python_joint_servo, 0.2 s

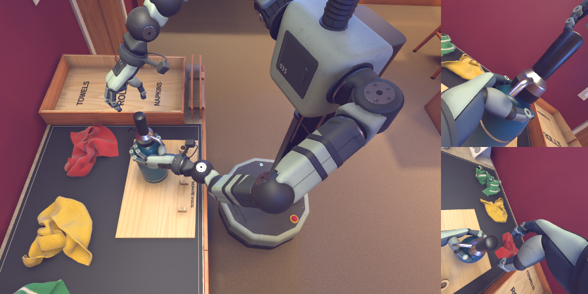R joints 149 1 23 97 19 -22 0, 560 -94 1162, -12 0 -99, 99 7 -12, 56, tips 13 5 105, 20 73 105, 6 74 105, -8 34 55. L joints 76 16 43 82 -52 23 -6, 552 -76 993, 13 -99 -3, -99 -14 4, 60, tips 17 -5 106, 20 -70 106, 6 -85 105, -8 -91 102. Torso joints 826. Base. Camera 582 439 1701, -28 -48 -83, -91 42 6
right.servo_j([2.597, 0.017, 0.394, 1.691, 0.327, -0.382, -0.005])
right.gripper.move(0.056)
right.move_thumb(0.013, 0.005, 0.105)
right.move_index(0.020, 0.073, 0.105)
right.move_middle(0.006, 0.074, 0.105)
right.move_ring(-0.008, 0.034, 0.055)
left.servo_j([1.327, 0.285, 0.755, 1.435, -0.900, 0.404, -0.108])
left.gripper.move(0.060)
left.move_thumb(0.017, -0.005, 0.106)
left.move_index(0.020, -0.070, 0.106)
left.move_middle(0.006, -0.085, 0.105)
left.move_ring(-0.008, -0.091, 0.102)
torso.move(0.826)
base.move(0.000, 0.000, 0.000)

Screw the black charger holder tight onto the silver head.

right.servo_j([2.587, 0.225, 0.249, 1.691, 0.066, -0.388, -0.481])
right.move_thumb(0.012, 0.005, 0.104)
left.servo_j([1.321, 0.284, 0.754, 1.432, -0.899, 0.406, -0.108])
left.gripper.move(0.069)
left.move_thumb(0.014, 0.002, 0.105)
left.move_index(0.018, -0.077, 0.105)
left.move_middle(0.005, -0.091, 0.105)
left.move_ring(-0.008, -0.097, 0.098)
